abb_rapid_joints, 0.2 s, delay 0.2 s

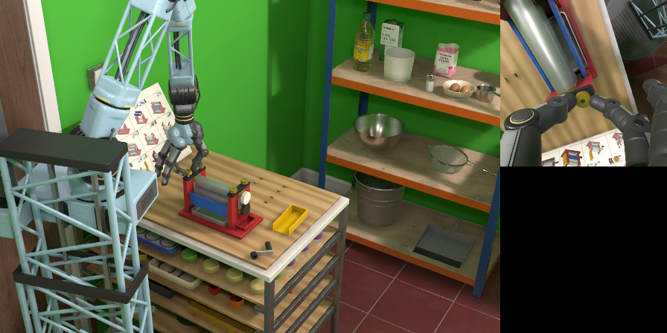R joints 44 25 32 141 -39 22 -112, 450 -105 190, 0 -1 -100, -70 71 -1, 17, tips 0 -22 175, 30 95 176, 0 18 177, -30 95 176. Torso joints 685. Base. Camera -1364 -823 1347, 83 23 -51, 27 -96 0
MoveAbsJ [43.7,24.8,32.3,141.1,-38.8,21.9,-111.8], vmax, fine, tool0;
g_MoveTo 17.5;
Set_thumb [0.0,-22.5,175.1];
Set_index [30.3,94.7,176.3];
Set_middle [0.0,18.3,177.0];
Set_ring [-30.3,94.9,176.4];
Set_torso [684.8];
Set_base [0.0,0.0,0.0];

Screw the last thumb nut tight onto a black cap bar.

MoveAbsJ [43.2,25.2,31.5,141.0,-39.5,21.5,-111.3], vmax, fine, tool0;
g_MoveTo 2.6;
Set_thumb [0.0,-10.3,170.9];
Set_middle [0.0,0.7,169.8];
Set_ring [-30.3,95.7,175.9];
